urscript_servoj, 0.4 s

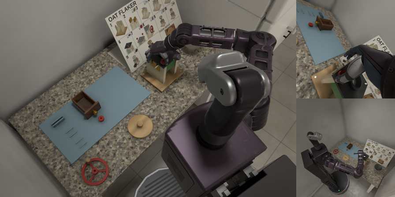R joints 67 58 -77 107 73 -51 6, 502 -165 180, 0 0 -100, 73 68 0, 64, tips 12 -2 104, 20 75 106, 5 75 105, -9 34 55, -19 34 49. Torso joints 794. Base. Camera -40 212 1001, 42 -26 -87, -52 -85 0
servoj([1.1699, 1.0154, -1.3409, 1.8644, 1.2733, -0.8830, 0.1078])
rq_move(52)
set_thumb([0.012, -0.002, 0.104])
set_index([0.020, 0.075, 0.106])
set_middle([0.005, 0.075, 0.105])
set_ring([-0.009, 0.034, 0.055])
set_little([-0.019, 0.034, 0.049])
set_torso([0.794])
set_base([0.000, 0.000, 0.0000])

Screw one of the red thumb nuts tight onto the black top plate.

servoj([1.1829, 0.9514, -1.3350, 1.7876, 1.2841, -0.8910, 0.0848])
rq_move(85)
set_thumb([0.013, 0.008, 0.104])
set_index([0.021, 0.076, 0.106])
set_middle([0.005, 0.074, 0.105])
set_little([-0.018, 0.034, 0.049])
set_base([0.000, 0.000, 0.0005])
